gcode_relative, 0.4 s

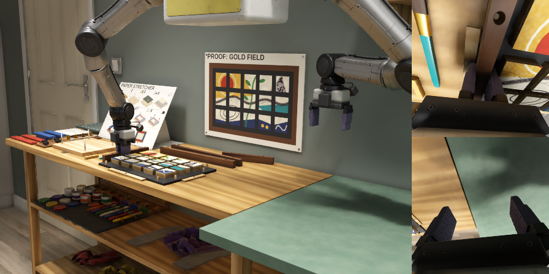R 290 -171 218, 0 0 -100, 0 -100 0, 94. L 105 616 25, 0 0 -100, -1 -100 0, 18. Base. Camera -960 -847 446, 71 68 -19, 69 -72 0

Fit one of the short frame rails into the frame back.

T2 G91 G1 X0.0 Y0.0 Z2.0 A-0.1 B0.0 C0.0 S32.5
